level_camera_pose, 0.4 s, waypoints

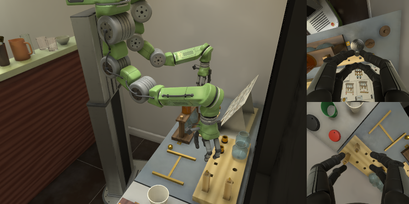R 172 647 682, 0 100 0, -28 0 96, 60, tips 18 -38 146, 18 38 146, -18 38 146, -18 -38 146. L 297 715 1375, 0 100 1, 69 0 72, 9, tips 18 11 147, 18 -15 146, -18 -5 146, -18 6 146. Base. Camera 878, -3 51 86, 100 6 0
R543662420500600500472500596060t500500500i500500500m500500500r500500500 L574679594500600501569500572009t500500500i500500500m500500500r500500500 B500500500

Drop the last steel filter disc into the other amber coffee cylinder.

Ri500501500 L566653569500600500569500572000t500491496i500514495m500513494r500488494
